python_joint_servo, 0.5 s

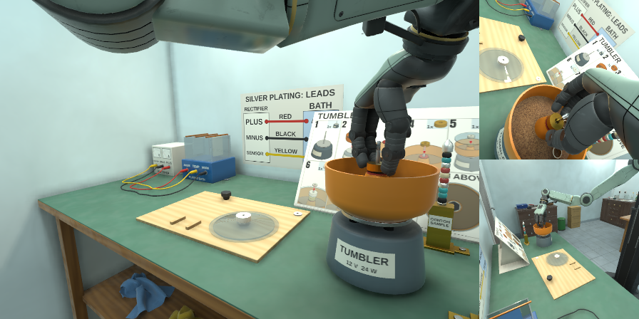R joints 23 48 56 36 -93 -72, 752 -148 189, 0 0 -100, 58 81 0, 33, tips 19 30 149, 31 82 150, 8 82 150, -14 48 80. Torso joints 756. Camera 334 -336 272, 59 79 -18, 79 -61 -4
arm.servo_j([0.397, 0.834, 0.977, 0.624, -1.627, -1.248])
arm.gripper.move(0.033)
arm.move_thumb(0.019, 0.030, 0.149)
arm.move_index(0.031, 0.082, 0.150)
arm.move_middle(0.008, 0.082, 0.150)
arm.move_ring(-0.014, 0.048, 0.080)
torso.move(0.756)

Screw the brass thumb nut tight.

arm.servo_j([0.401, 0.830, 0.983, 0.633, -1.628, -1.247])
arm.gripper.move(0.025)
arm.move_thumb(0.019, 0.035, 0.149)
arm.move_index(0.031, 0.078, 0.150)
arm.move_middle(0.008, 0.078, 0.150)
arm.move_ring(-0.014, 0.049, 0.079)
